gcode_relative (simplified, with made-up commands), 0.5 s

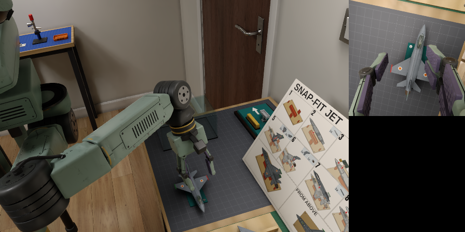R 556 -239 91, 13 -25 -96, -99 -11 -10, 60. Base. Camera 338 -758 715, 24 76 -60, 93 -37 -9

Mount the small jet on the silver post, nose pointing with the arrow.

G91 G1 X-12.9 Y-10.0 Z-6.6 A-0.3 B4.3 C-6.0 S60.1
